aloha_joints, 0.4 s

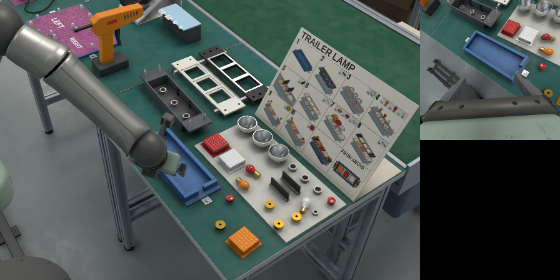R joints 49 33 -1 104 41 57 -114, 449 -293 137, 35 43 -83, 62 -77 -14, 110. Torso joints 516. Base. Camera 36 -1070 1089, 42 57 -70, 81 -58 1
[0.856, 0.583, -0.013, 1.818, 0.715, 0.999, -1.981, 1.00, 0.516, 0.000, 0.000, 0.000]

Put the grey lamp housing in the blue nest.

[0.759, 0.676, 0.048, 1.675, 0.682, 0.989, -1.975, 0.95, 0.516, 0.000, 0.000, 0.000]
